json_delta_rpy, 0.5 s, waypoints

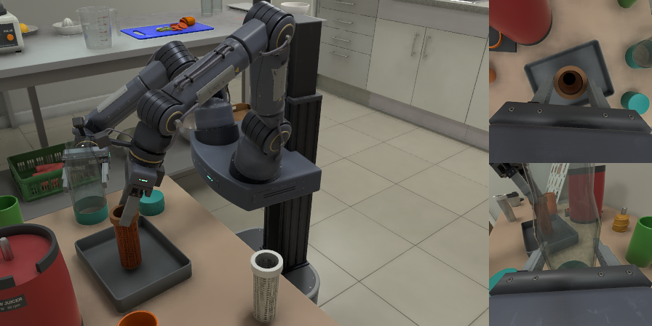R 555 182 105, 23 95 -21, 97 -24 0, 79. L 507 403 151, 39 -8 -92, -21 -98 -1, 56. Base. Camera 629 1156 659, -41 -78 -48, -89 46 1

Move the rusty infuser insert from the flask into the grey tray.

{"right": {"position": {"x": 0.0, "y": 0.0, "z": 0.1}, "rotation": {"roll": 0.1, "pitch": 0.0, "yaw": 0.0}, "grip": 0.63}, "left": {"position": {"x": 0.2, "y": 0.7, "z": -9.7}, "grip": 0.46}, "base": {"forward": 0.0, "left": -0.1, "turn_left": 0.0}}
